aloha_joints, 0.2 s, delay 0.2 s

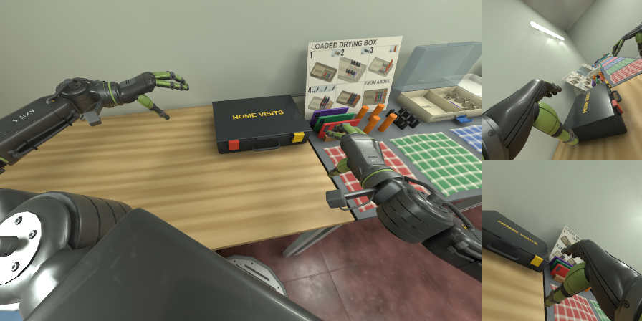R joints 63 47 -73 136 8 -62 69, 462 -41 159, 54 29 -79, 70 37 61, 96, tips 15 -12 123, 21 101 126, 4 106 125, -13 107 122, -28 104 102. L joints 109 111 -108 105 -19 44 100, 397 429 205, 56 -44 -70, -56 43 -71, 96, tips 15 11 123, 21 -106 124, 4 -106 126, -13 -106 122, -28 -104 102. Torso joints 343. Base. Head 28 52. Camera 86 37 505, 54 29 -79, 47 -88 0
[1.895, 1.946, -1.880, 1.835, -0.334, 0.766, 1.746, 1.00, 0.015, 0.011, 0.123, 0.021, -0.106, 0.124, 0.004, -0.106, 0.126, -0.013, -0.106, 0.122, -0.028, -0.104, 0.102, 1.098, 0.816, -1.281, 2.377, 0.138, -1.084, 1.210, 1.00, 0.015, -0.012, 0.123, 0.021, 0.101, 0.126, 0.004, 0.106, 0.125, -0.013, 0.107, 0.122, -0.028, 0.104, 0.102, 0.343, 0.000, 0.000, 0.000, 0.487, 0.909]

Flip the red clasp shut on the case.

[1.891, 1.951, -1.872, 1.832, -0.335, 0.777, 1.749, 1.00, 0.016, 0.012, 0.123, 0.021, -0.106, 0.124, 0.004, -0.107, 0.125, -0.013, -0.107, 0.122, -0.029, -0.105, 0.103, 1.097, 0.829, -1.276, 2.377, 0.144, -1.072, 1.208, 0.99, 0.015, -0.011, 0.123, 0.021, 0.105, 0.124, 0.004, 0.106, 0.125, -0.013, 0.107, 0.122, -0.028, 0.104, 0.102, 0.343, 0.000, 0.000, 0.000, 0.486, 0.909]
